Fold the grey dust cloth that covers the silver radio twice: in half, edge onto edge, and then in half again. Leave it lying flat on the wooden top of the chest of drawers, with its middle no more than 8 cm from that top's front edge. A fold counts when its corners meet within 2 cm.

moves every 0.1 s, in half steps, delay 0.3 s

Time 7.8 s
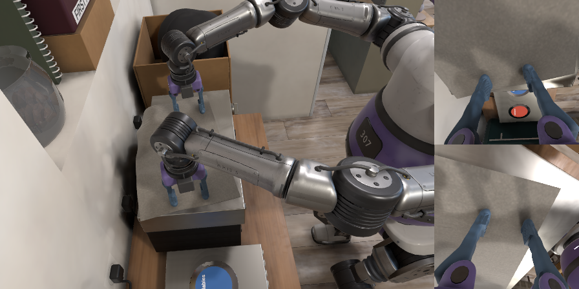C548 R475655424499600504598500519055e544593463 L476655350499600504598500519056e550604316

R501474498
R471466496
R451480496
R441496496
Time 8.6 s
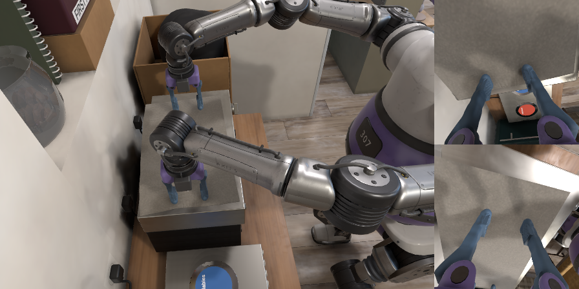C548 R470650423500600504600500509054e543598456 L476655350500600503600500509055e550604317

R497502501
R490512502500498500500
R485526504500496500500
R488528501 L498506499500498500500
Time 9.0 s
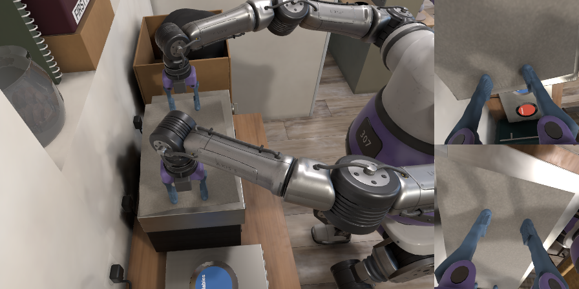C548 R470650423500600504600500509054e542598455 L476655350500600503600500509055e550604317

R495522502500500500494 L500506500500496500490
R498512499497500501500 L501508498500498500490
R500506500497500501485 L499508497498500499490
R498506499496500498500 L498508499496500498490
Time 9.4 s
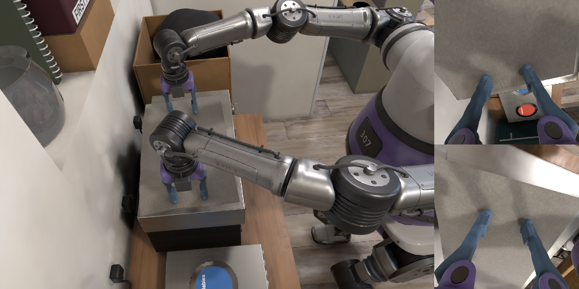C548 R468655424500600503599500511054e542603453 L476655350500600503599500511054e550604316

R498508499496500498490 L498508499496500500490
R498508499498500499490 L498508499496500500490
R500506500498500499490 L498508499496500498490
R498508499496500498490 L498508499498500499492
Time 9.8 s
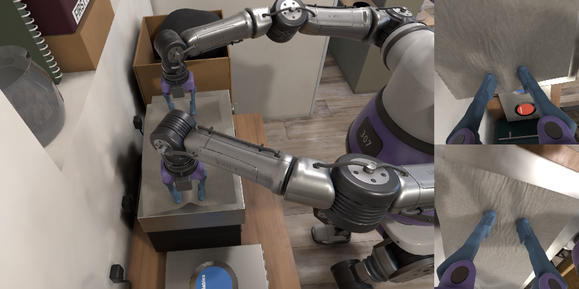C548 R468656424500600501599500511031e542602454 L476655350500600501599500511035e550604317

R498506499496500498492 L498508499498500499490
R500506500498500499500 L498508499496500498500
R500506500497500501493 L498508499496500500492
R500506500496500500500 L500508500496500500500
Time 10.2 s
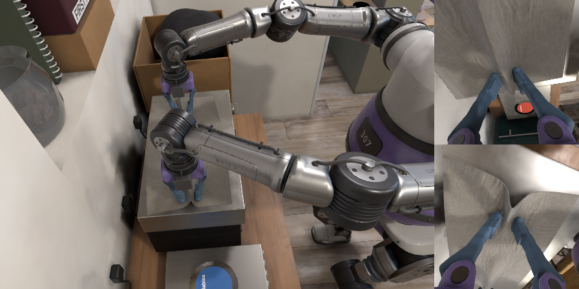C548 R468656424500600499599500511014e541603455 L476656350500600499599500511015e549604318

R498506499496500498495 L499506497496500498495
hold
R501506498496500498500 L499508497496500498500
hold
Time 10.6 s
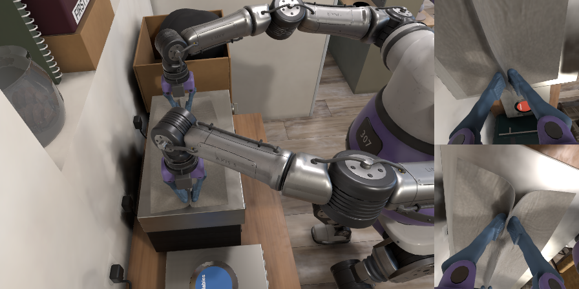C548 R468656424500600496599500511002e541602457 L476656350500600496599500511003e549604320

R500506500496500498500 L501508498496498500500
hold
R498506499 L499508497
hold
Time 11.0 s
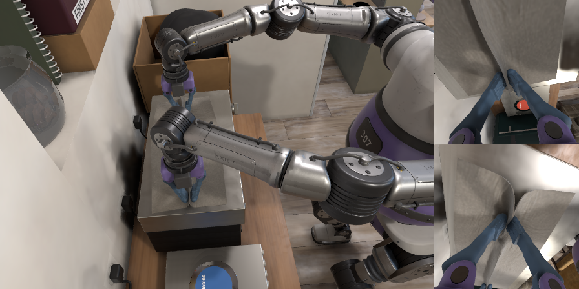C548 R468656424500600494599500511002e541602458 L476656350500600494599500511003e549604320

hold
R511478500504500500500 L507478499503502499500
R521450503506500501500 L518450499504502500500
R528432506506500501500 L524432500506500501500e513460475
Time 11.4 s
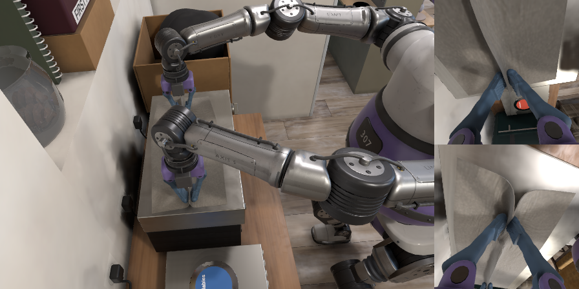C548 R468656424501600494599500511002e541603457 L477656350500600494599500511002e549604320

R534432506506500501500 L529432504506500501500e515460476
R545442511504502500500 L542442509504500500500e520464465
R562450518503502499500e531434564 L556450516504502500500e524468456
R580458526e540434579 L573458523e525470452
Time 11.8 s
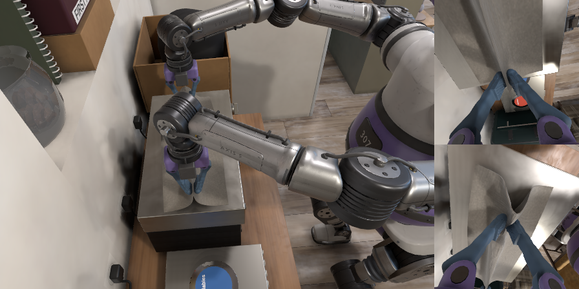C548 R474642425499600499599501510002e544592463 L482642350500600498599501510002e552597315

R591468531501502498500 L585468531501502498500e526474455
R593474532 L589474532501502498500e523476462
R592478534499502497500 L587478531501502498500e523478468
R592492540 L585492539501502498500e518484479
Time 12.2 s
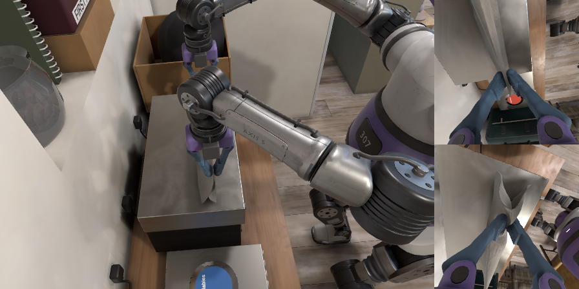C548 R492633431499600500600501509002e552578480 L499634356499600500600501509002e558590304

R590510548501502498500 L584508548e509492489
R584528557 L578526556501502498500e503496497
R578538560499502497500 L574540561
R576544561 L573546563501502498500
